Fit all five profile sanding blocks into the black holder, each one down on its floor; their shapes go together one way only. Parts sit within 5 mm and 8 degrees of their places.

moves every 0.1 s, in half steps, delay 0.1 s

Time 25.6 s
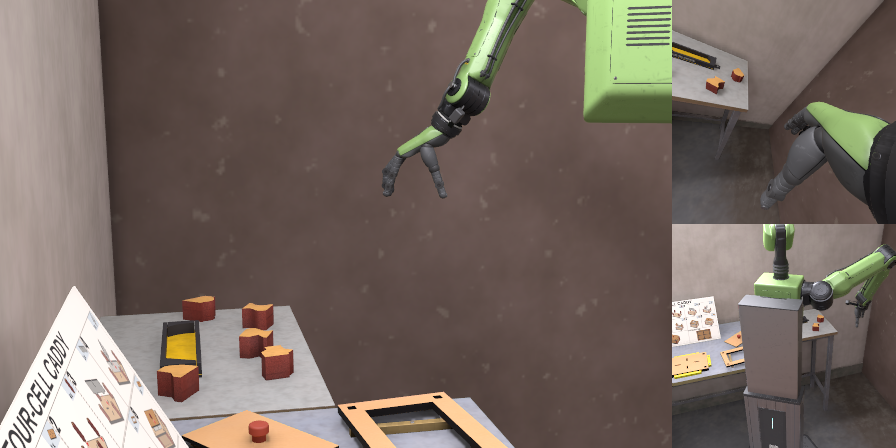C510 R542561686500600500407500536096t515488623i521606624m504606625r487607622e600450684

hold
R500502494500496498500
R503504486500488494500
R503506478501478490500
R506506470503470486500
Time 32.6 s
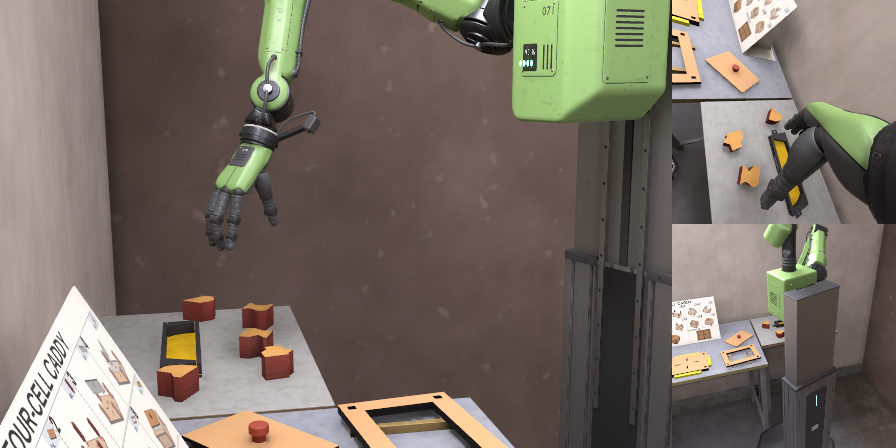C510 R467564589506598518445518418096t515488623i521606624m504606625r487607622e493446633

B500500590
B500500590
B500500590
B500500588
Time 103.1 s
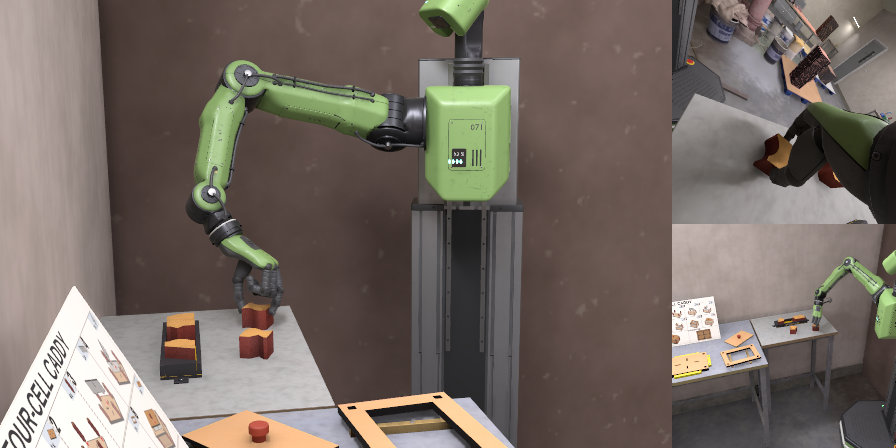C510 R464610642496598483597500476027t515517624i515575625m506544572r490540564e453508699

Rt502519497i502484497m500500497r500500497
Rm500500497
Rm500500497r500500497
hold
Ri501483497m500500497r500501497
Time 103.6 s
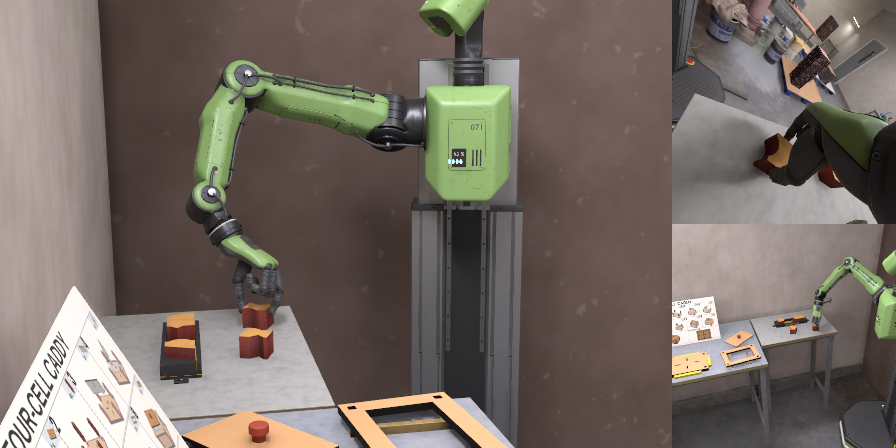C510 R464610642496598483597500476026t515518624i516576625m506544568r490540560e453508699

R501492498502500496500
R501480498504498493500m500500497r500501498
R498462499504496488500
R496448498503496486500
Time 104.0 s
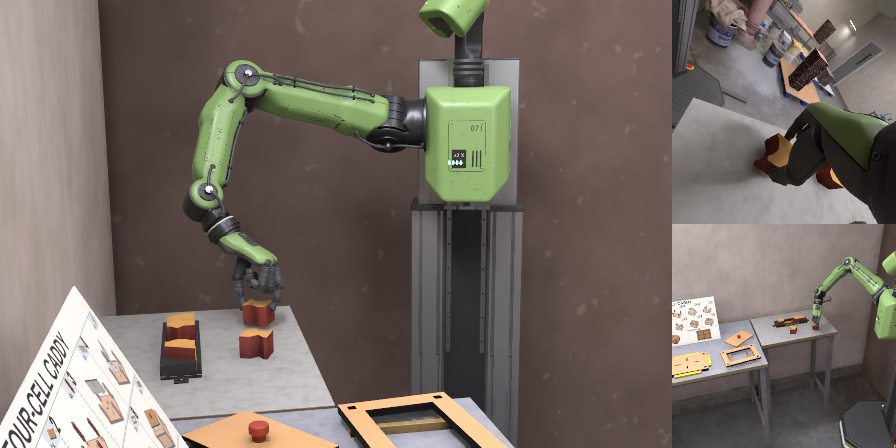C510 R464606642501599484597495477026t515518624i515576625m506544564r490542557e453507699

R496442496499506484500t501517497m500501499r500501499
R495446487496520485500
R491466473489536490500
R489486459481546497500
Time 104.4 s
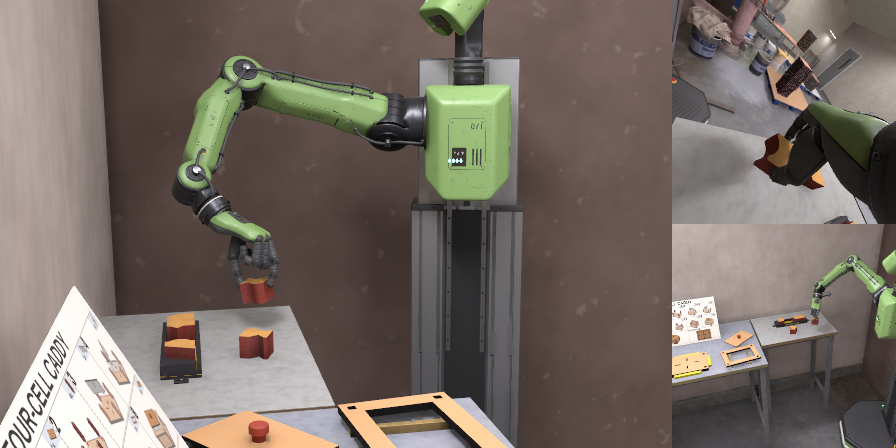C510 R463596640509598482594486468027t515518624i515576625m506544563r490543556e452506704

R484496452479548503500
R482498451479548507500
R480498454479546507500
R478498460478544509500
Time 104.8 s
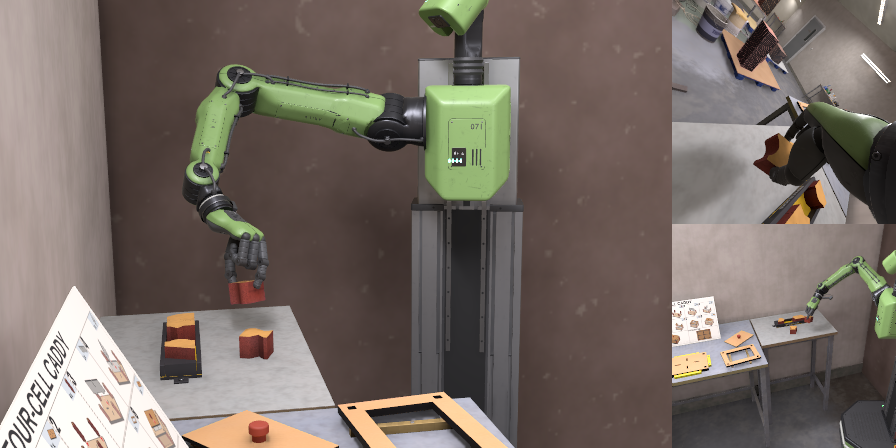C510 R459594629497594466578481440027t515518624i515576625m506545563r490543556e449510714

R474498467479544510500
R473498473482544509500
R473498482485544508500
R470498489485544508500
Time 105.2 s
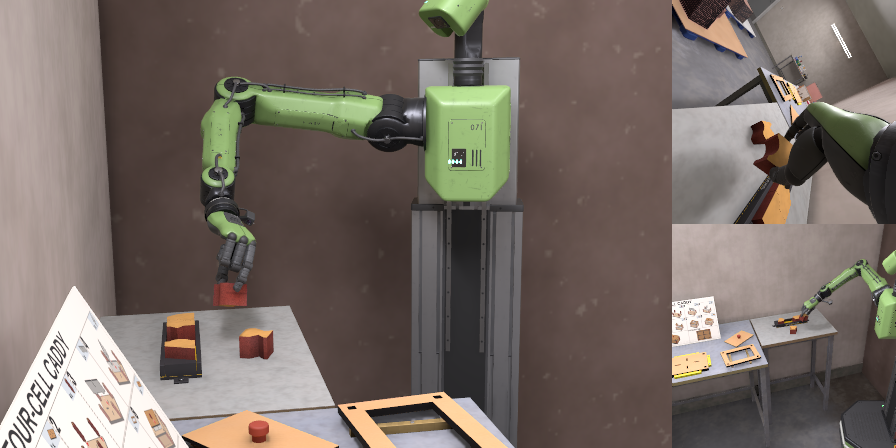C510 R453594622479588458557476421027t515518624i515576625m506545563r490543556e447516721

R468498497485544508500
R466498505487546509500
R466500514487548507500
R465500521488548505500
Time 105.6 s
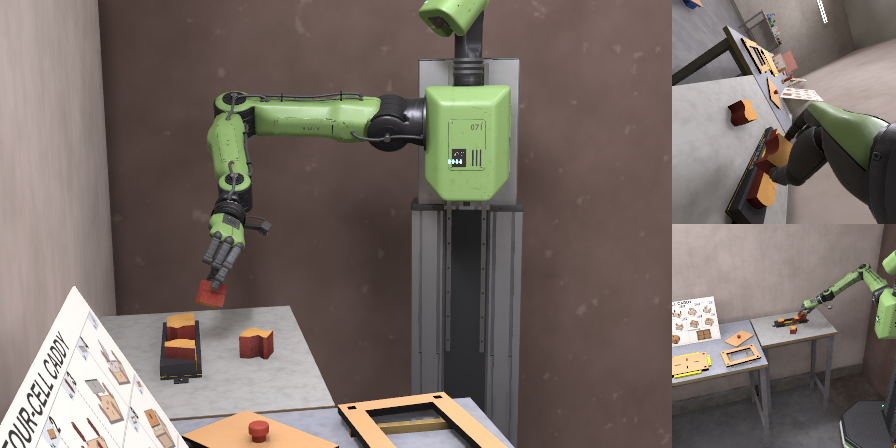C510 R445593623461582459530470410027t515518624i515576625m506545563r490543556e446524727

R464498527489550504500
R463498531488550501500
R462498537489552499500
R462500541490556497500
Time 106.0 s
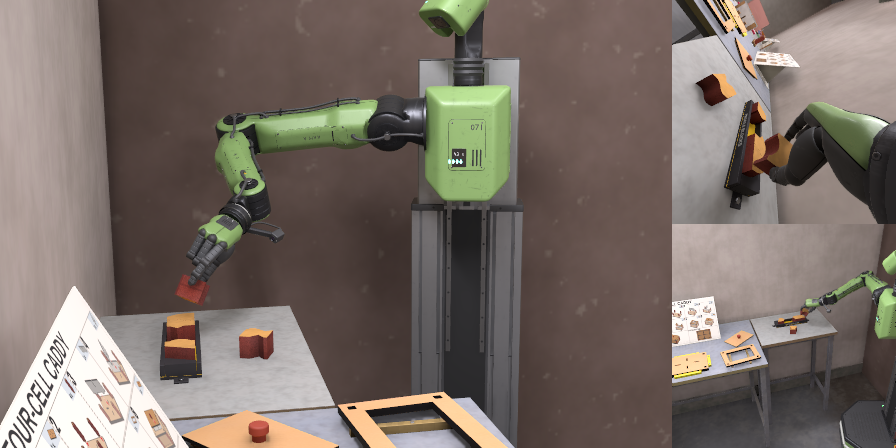C510 R437593629447579469497462408027t515518624i515576625m506545563r490543556e447536733

R462498541489558495500
R461496539488558492500
R459494533489556490500
R459494529488556488500t500517497r500501500
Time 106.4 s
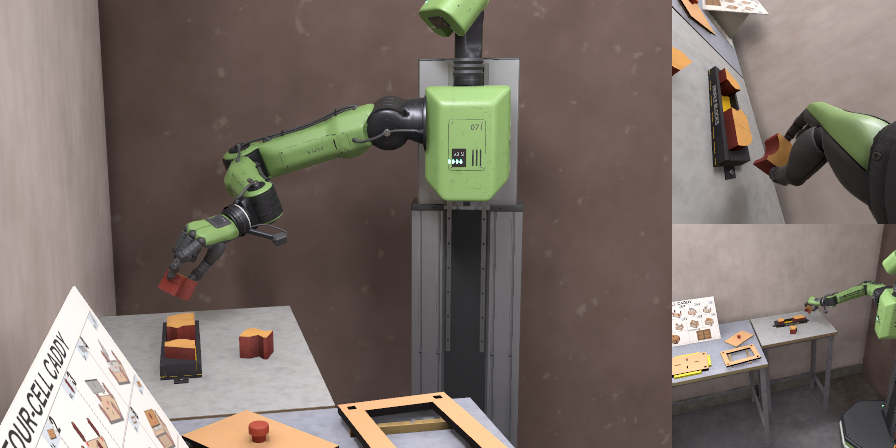C510 R429593638442580487458456420027t515518624i515576625m506545563r490543556e450553736

R456494521490556484500
R454496515491556482500
R451498509490554479500
R450498506492554476500
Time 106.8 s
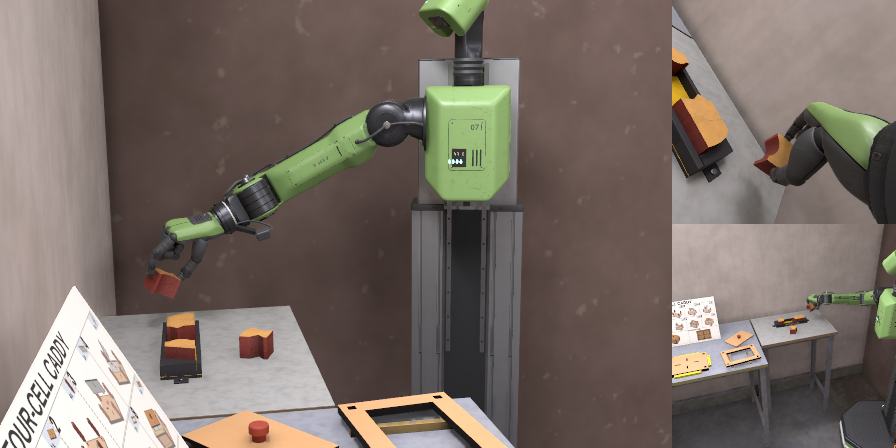C510 R420593642451587503425459448027t515518624i515576625m506545563r490543556e457570729

R450498502495552473500
R451498500496550471500
R453500501500548469500
R458500504501546467500
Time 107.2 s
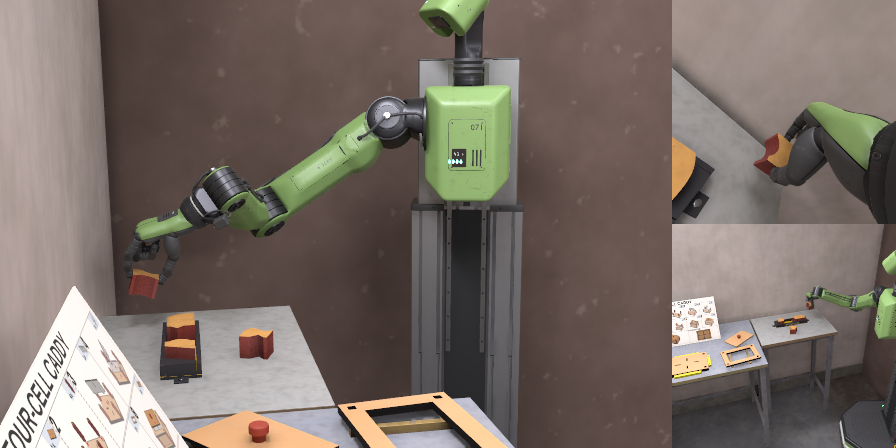C510 R411594642473595514405476482027t514518624i515576625m506545563r490544556e461576712

R471500504502536470500
R485500504502526474500
R494500504502518483500
R499498502501510489500
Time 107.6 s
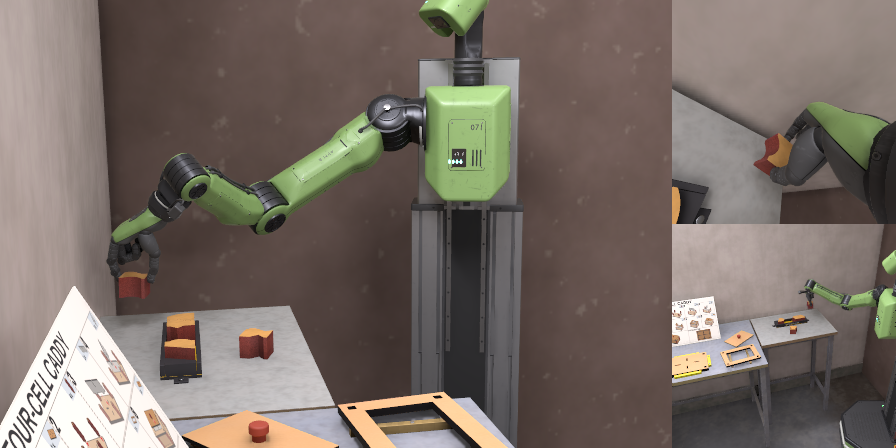C510 R407594643499598519400498506027t514518624i515576625m506545563r490544556e463571697

hold
hold
hold
hold
hold
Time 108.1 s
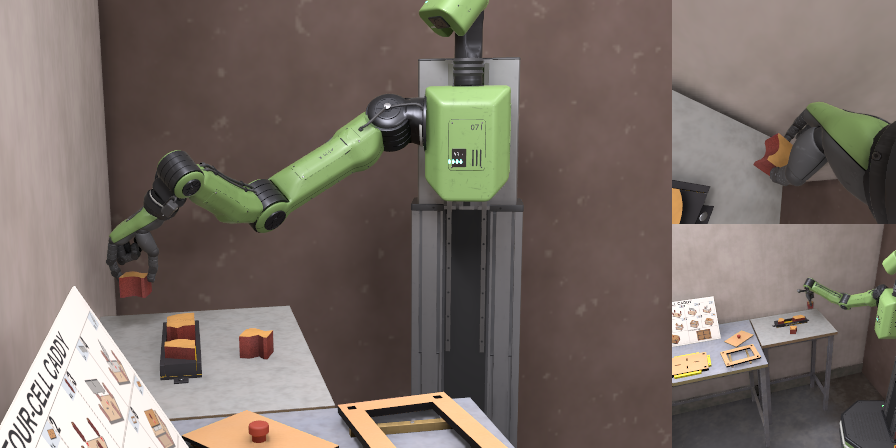C510 R407594643502598520400501509027t514518624i515576625m506545563r490544556e463569694

R497500501
hold
hold
hold
B501500505
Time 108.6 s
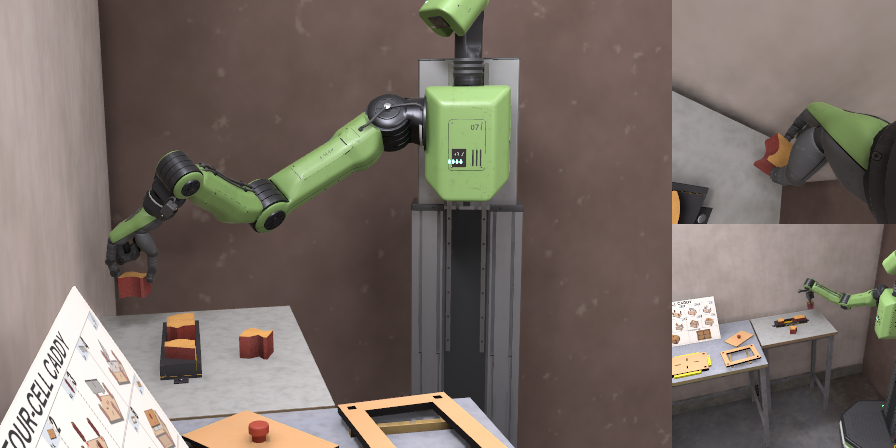C510 R406594643502598520400501509027t514518624i515576625m506545563r490544556e463569694

B505500518
R503500499 B509500537
R503500495 B513501555
B515501566
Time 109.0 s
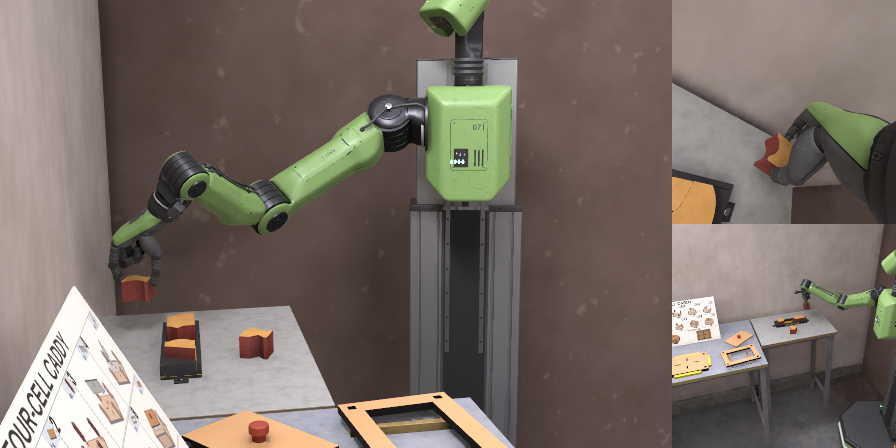C510 R412594631501598519400501503027t514518624i515576625m506545563r490544556e464569688

R504500498 B516501567
B514501561
B511501548
B507500529
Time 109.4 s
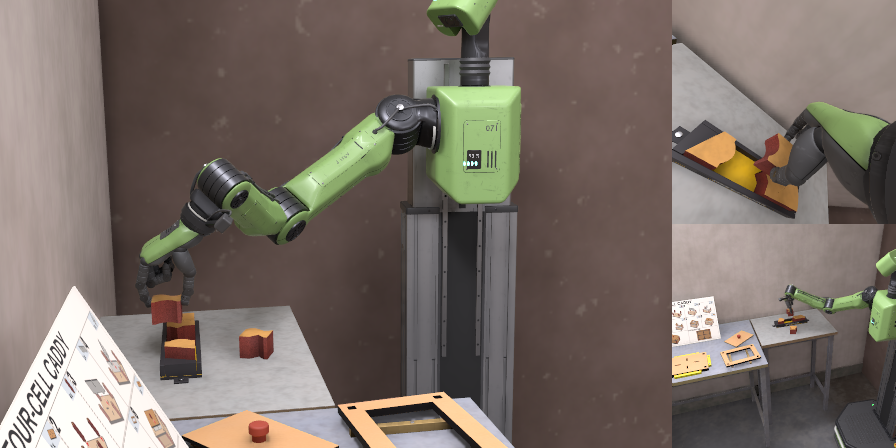C510 R433594597498598520401501485027t514518624i515576625m506545563r490544556e474569663

R497498503
R496498504t502518496
hold
R500498500
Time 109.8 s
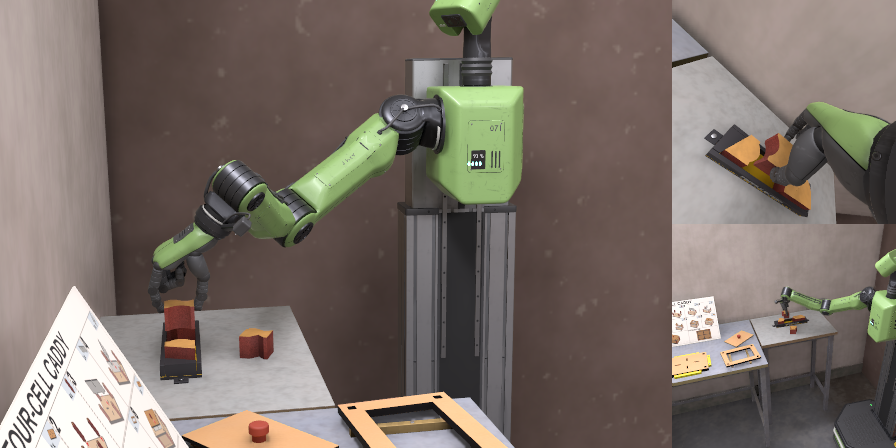C510 R437594592497598520402501482027t515519624i515576625m506545563r490544556e478569656

hold
hold
hold
R501510501
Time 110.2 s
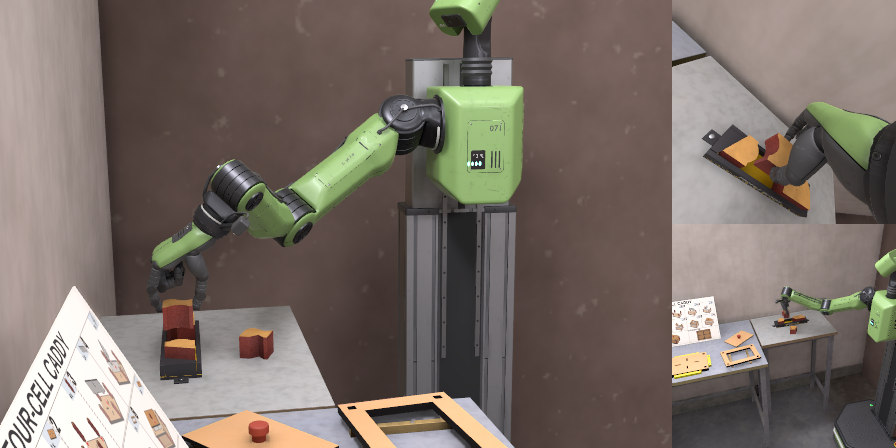C510 R437594592497598520402501482027t515519624i515576625m506545563r490544556e478569656

R504522501499500501500
R503530500
R501530501
R501526501
